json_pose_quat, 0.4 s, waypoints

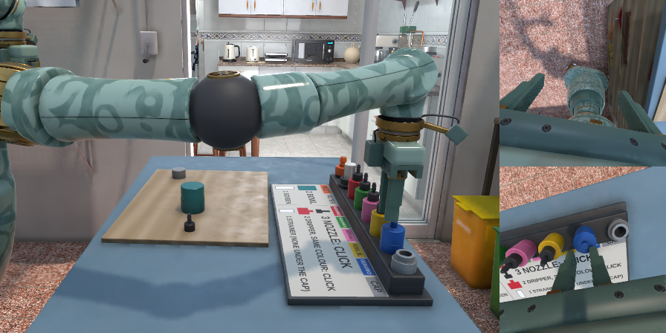R 302 -756 115, 1 1 -100, -95 -32 -1, 21. L 440 130 231, 0 0 -100, 0 -100 0, 110. Base. Camera -382 -745 384, 91 30 -30, 32 -95 1
{"right": {"position": [0.302, -0.756, 0.115], "rotation": [0.004, -0.813, 0.582, -0.001], "gripper": 0.021}, "left": {"position": [0.440, 0.130, 0.231], "rotation": [0.000, -1.000, 0.000, 0.001], "gripper": 0.110}, "base": [0.000, 0.000, 0.000]}

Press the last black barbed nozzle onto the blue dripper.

{"right": {"position": [0.309, -0.608, 0.121], "rotation": [0.005, -0.813, 0.582, -0.001], "gripper": 0.026}}
